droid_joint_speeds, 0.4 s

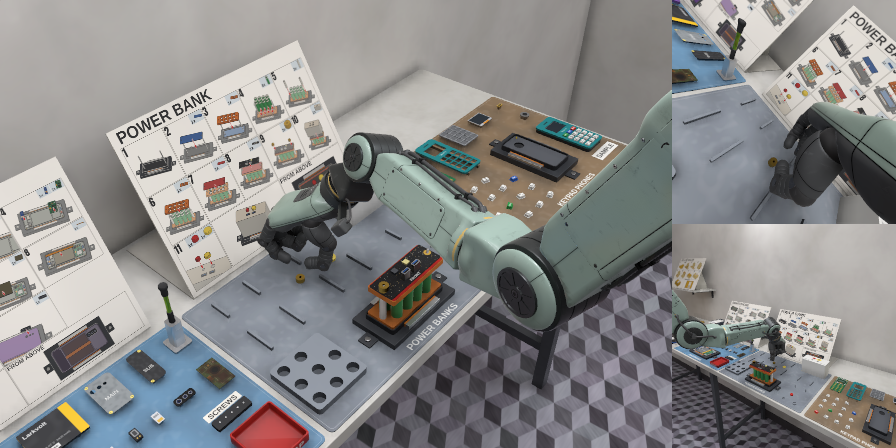R joints 6 20 70 24 -61 -42, 690 23 858, 0 0 -100, 87 49 0, 12, tips 22 34 128, 23 78 131, 8 53 90, -13 48 80. Torso joints 780. Base. Camera -53 497 1665, 62 -46 -64, -62 -79 -3

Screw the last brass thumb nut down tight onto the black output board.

[0.00, 0.03, -0.26, 0.06, 0.21, -0.11, 0.90, 0.000, 0.000, 0.000, 0.000, 0.000, 0.000, 0.000, 0.000, 0.000, 0.000, 0.000, 0.000, 0.000, 0.000, 0.000, 0.000]
